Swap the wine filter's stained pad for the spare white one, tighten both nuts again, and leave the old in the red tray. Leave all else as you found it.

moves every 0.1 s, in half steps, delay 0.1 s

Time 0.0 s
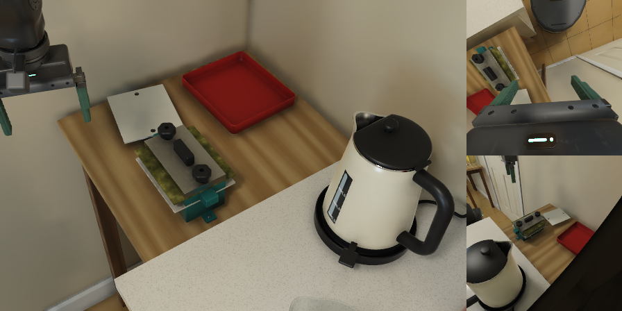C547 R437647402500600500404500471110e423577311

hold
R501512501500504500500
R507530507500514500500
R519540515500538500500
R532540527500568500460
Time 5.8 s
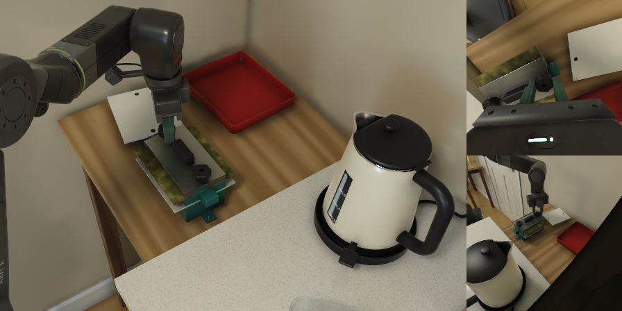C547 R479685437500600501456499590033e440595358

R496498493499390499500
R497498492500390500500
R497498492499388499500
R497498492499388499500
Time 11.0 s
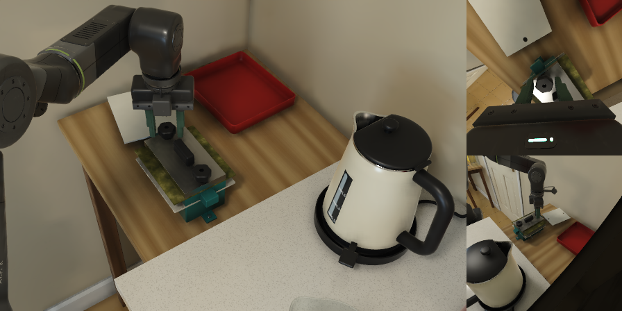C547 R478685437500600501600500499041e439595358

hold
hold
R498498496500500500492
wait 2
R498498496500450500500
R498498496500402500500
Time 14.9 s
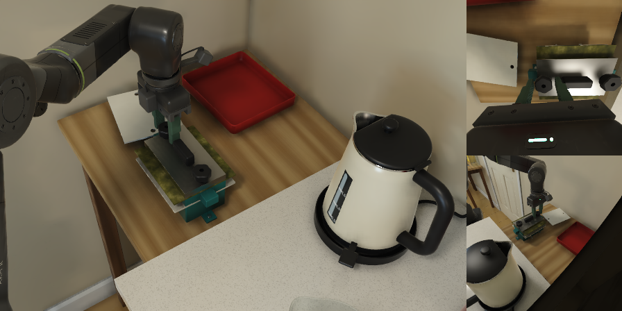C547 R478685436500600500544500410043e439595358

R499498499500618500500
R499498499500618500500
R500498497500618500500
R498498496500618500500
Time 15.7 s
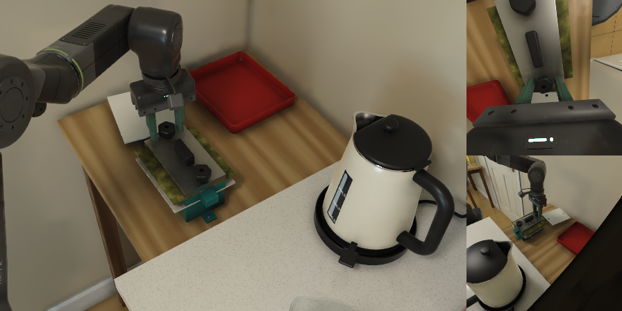C547 R478685437500600500403500475043e439595358

R500498497500618500500
R498498496500618500500
R497498497500616500500
R499496499500616500500
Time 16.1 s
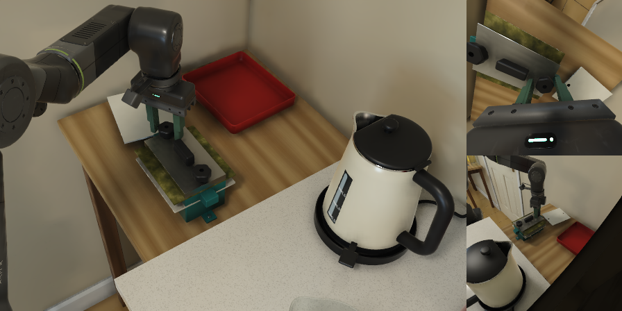C547 R478685436500600500419500559043e439595358

R499496499500618500500
R500498497500618500500
R498498496500618500500
R498498496501618499500
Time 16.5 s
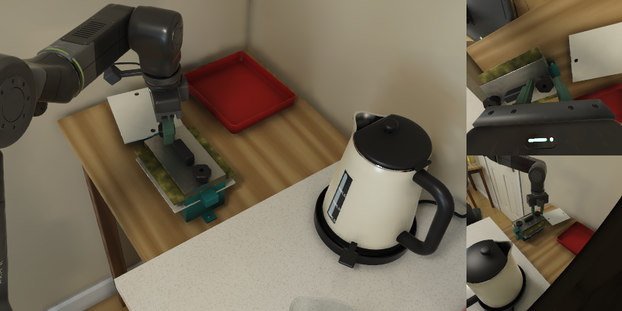C547 R478685437500600499495501600043e439595358

R499498499501618499500
R499498499501616501500
R499498499501616501500
R498498496500618500500
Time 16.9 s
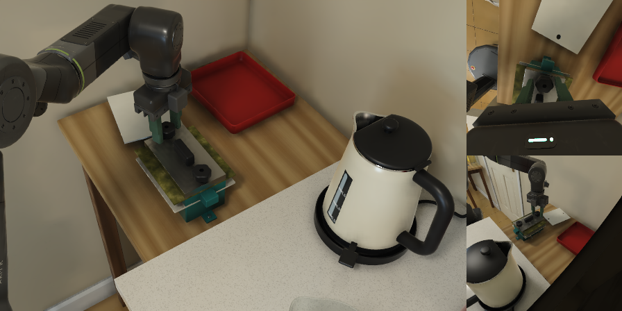C547 R478685437500600500574500568043e440595358

R498498496500618500500
R499498499500610500483
R499498499500568500500
R499498499500524500500
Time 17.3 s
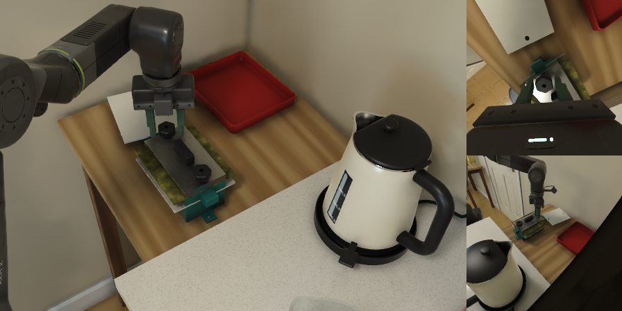C547 R478685437500600500600500501043e440595358

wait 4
R498498496501500499492
hold
hold
R498498496500450500500
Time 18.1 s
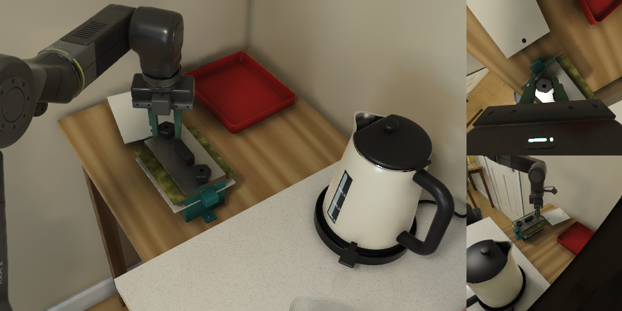C547 R478685437500600500600500499033e439595358

R498496496501402499500
R498496496501384499500
R498496496501382499500
R498496496501380499500
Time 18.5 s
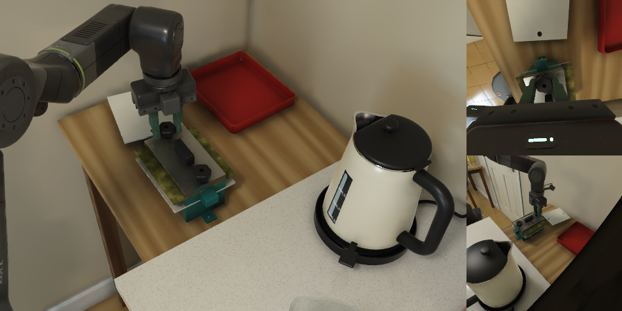C547 R478685437500600500578500562033e439595358

R498496496501380499500
R498496496501382499500
R498496496501382499500
R498496496500380500500
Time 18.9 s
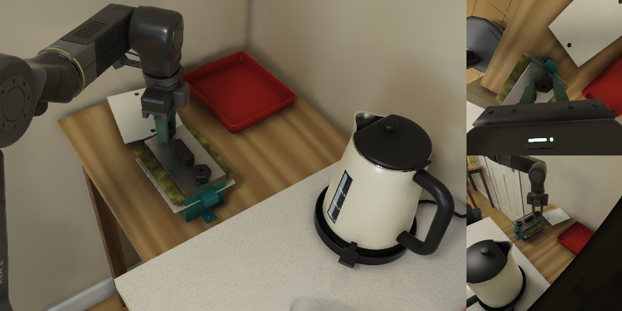C547 R479685437500600500501500600033e439595358

R498496496500380500500
R498496496501382501500
R497496494500382500500
R497496494500382500500
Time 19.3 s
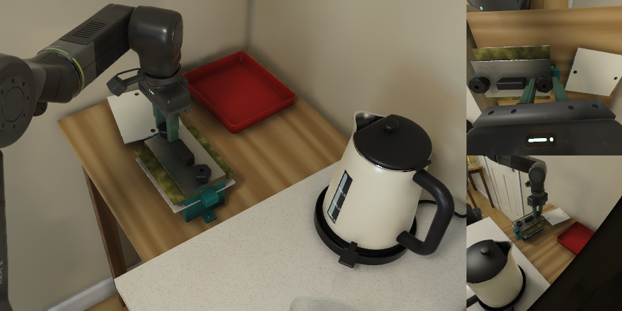C547 R478685437500600500423500564033e439595358

R497496494500382500500
R497496494500380500500
R498496496500380500500
R500496494500382500500
